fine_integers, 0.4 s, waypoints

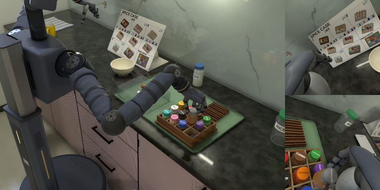R 329 -656 154, 0 0 -100, 61 -80 0, 28, tips 15 24 124, 24 67 125, 6 67 125, -10 43 56, -22 42 50. L 479 149 334, 0 0 -100, -100 0 0, 96, tips 15 12 123, 21 -106 124, 4 -106 125, -13 -107 122, -28 -104 102. Base. Camera -621 -1148 960, 63 52 -57, 64 -77 0
32931,-65552,15350,29734,10048,0,2814,1536,2376,12417,2382,6687,12511,584,6694,12537,-1002,4300,5569,-2192,4185,5042,47904,14879,33370,22212,-22209,-3,9600,1511,1200,12309,2105,-10567,12423,400,-10622,12529,-1252,-10688,12155,-2813,-10440,10220,0,0,0

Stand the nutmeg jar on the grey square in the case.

30416,-67043,12132,29891,9479,-80,1348,1634,3995,12019,2290,6063,12340,600,5886,12248,-1032,4239,5596,-2134,4141,5076,47928,14889,33352,22218,-22211,6,9600,1511,1200,12309,2105,-10567,12423,400,-10622,12529,-1252,-10688,12155,-2813,-10440,10220,2,-1,4
